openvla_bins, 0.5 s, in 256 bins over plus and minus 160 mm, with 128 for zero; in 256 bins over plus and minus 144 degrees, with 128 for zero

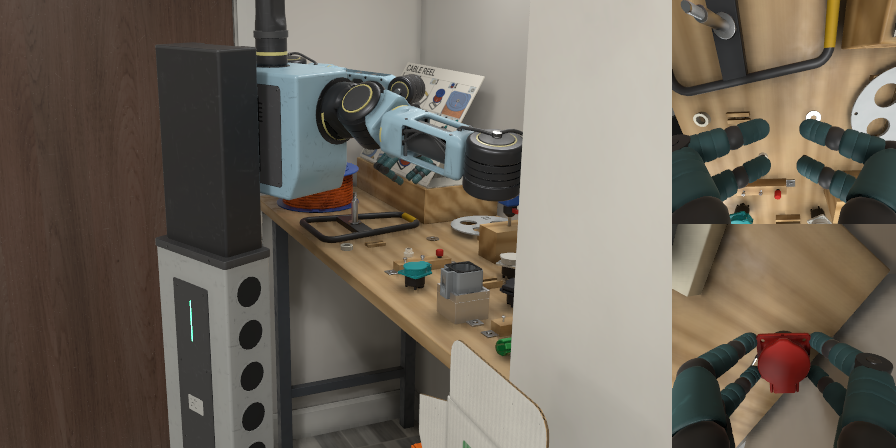R 540 85 1421, 1 96 27, 82 15 -56, 45, tips 19 -31 131, 19 30 131, -19 31 131, -19 -31 131. L 158 -88 1940, 0 96 28, 95 -9 30, 22, tips 19 19 109, 19 -19 109, -19 -19 109, -19 19 109. Base. Camera 575, -1 -96 -28

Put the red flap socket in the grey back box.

128 114 124 128 128 128 69 128 128 128 128 128 128 128 128 128 128 128 128 128 115 124 128 128 128 51 128 128 128 128 128 128 128 128 128 128 128 128 128 128 128
